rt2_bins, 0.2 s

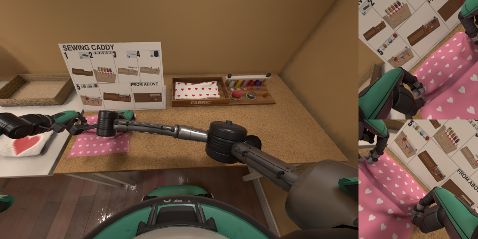R 414 228 815, 0 0 -100, 98 21 0, 0, tips 16 34 124, 23 46 124, 7 45 125, -10 43 56, -22 42 51. L 421 426 816, 1 0 -100, -99 13 -1, 6, tips 16 -32 123, 24 -53 125, 6 -53 124, -10 -42 59, -22 -40 53. Base. Camera 126 -3 1294, 57 -2 -82, -4 -100 0

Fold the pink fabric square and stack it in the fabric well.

0 128 128 128 128 128 128 255 128 128 128 128 128 128 128 128 128 128 128 128 128 128 128 127 129 130 128 128 128 148 128 132 129 127 123 127 127 125 128 128 127 127 128 129 129 128 128 128
